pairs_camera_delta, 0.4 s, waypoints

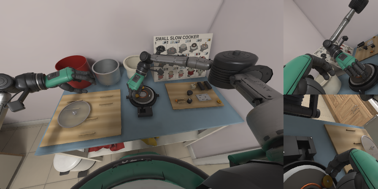R -30 4 581, -1 62 78, -63 60 -49, 29, tips 15 25 125, 23 69 125, 7 69 125, -10 40 66, -22 39 60. L -238 -35 424, 50 28 82, -72 66 21, 46, tips 15 -16 125, 24 -77 125, 6 -77 125, -10 -40 66, -21 -39 60. Base. Head -9 48. Camera 512, 1 -62 -79

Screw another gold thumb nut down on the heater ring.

R: position x=-1 y=+0 z=+2 rotation rx=+0.2 ry=+0.2 rz=-0.1 grip=-7 thumb thumb_x=+0 thumb_y=+5 thumb_z=+0 index index_x=+0 index_y=-3 index_z=+0 middle middle_x=+0 middle_y=-4 middle_z=+0 ring ring_x=+0 ring_y=+0 ring_z=+0 little little_x=+0 little_y=+0 little_z=+0 | L: position x=-1 y=+0 z=+1 thumb thumb_x=+0 thumb_y=+1 thumb_z=+0 index index_x=+0 index_y=+1 index_z=+0 middle middle_x=+0 middle_y=+1 middle_z=+0 ring ring_x=+0 ring_y=+0 ring_z=+0 little little_x=+0 little_y=+0 little_z=+0 | base forward=+0 left=+0 turn_left=+0.0
